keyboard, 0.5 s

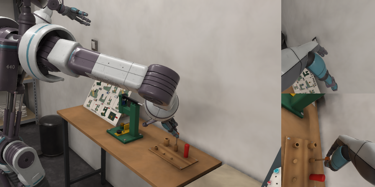R 229 718 1419, 58 81 3, 7 -9 99, 4, tips 22 41 152, 24 76 155, 9 55 80. L -365 192 2080, 96 27 -9, 4 -44 -90, 119, tips 21 14 152, 30 -130 154, 6 -130 154. Base. Camera 837, 2 33 94, 100 -5 0

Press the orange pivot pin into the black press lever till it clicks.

R> a76 r25 w15 i6 q5 l16 x4
